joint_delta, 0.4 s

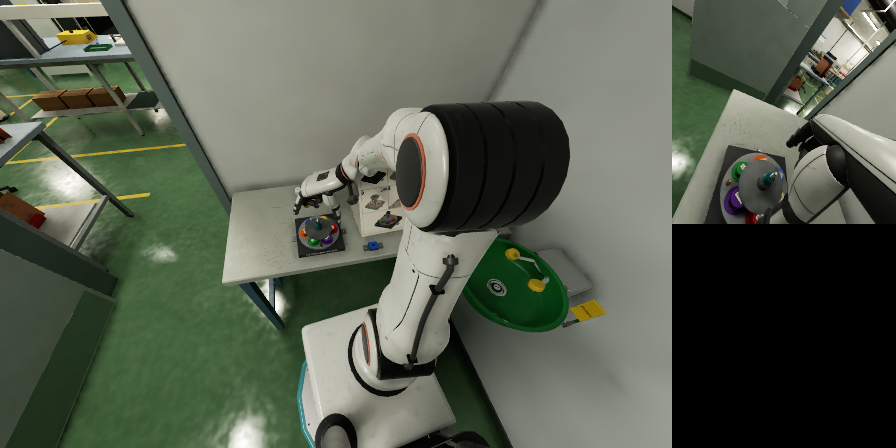R joints 12 5 125 37 60 -124, 513 56 113, 2 5 -100, 48 87 6, 90, tips 22 -8 177, 21 145 177, 9 62 105, -14 57 94, -31 55 84. Torso joints 518. Base. Head -16 52. Camera 13 135 717, 58 -17 -79, -28 -96 0

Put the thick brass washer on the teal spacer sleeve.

R488500514578360637473t500521500i500482501m500500500r500500499l500500501 B500500500
